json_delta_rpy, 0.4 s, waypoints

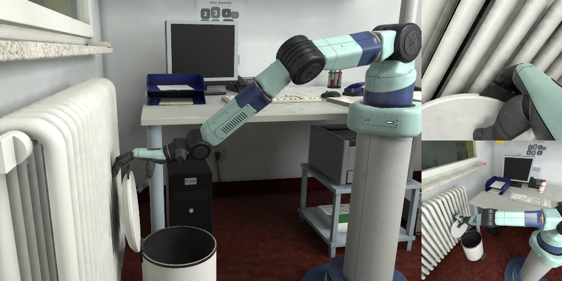R 619 -582 580, 41 -41 -82, 45 -69 57, 71, tips 15 2 124, 21 88 126, 4 89 125, -13 92 122, -28 94 108. Camera 1298 220 960, -78 -57 -24, -59 81 0

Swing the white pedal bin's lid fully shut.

{"arm": {"position": {"x": 0.9, "y": 0.5, "z": -5.8}, "rotation": {"roll": 0.2, "pitch": 0.0, "yaw": 0.1}, "grip": 0.80, "thumb": {"thumb_x": 0.1, "thumb_y": -0.7, "thumb_z": 0.0}, "index": {"index_x": 0.8, "index_y": 7.3, "index_z": -0.5}, "middle": {"middle_x": 0.0, "middle_y": 4.0, "middle_z": 0.0}, "ring": {"ring_x": 0.1, "ring_y": -0.2, "ring_z": 0.0}, "little": {"little_x": 0.1, "little_y": 0.0, "little_z": 0.0}}}
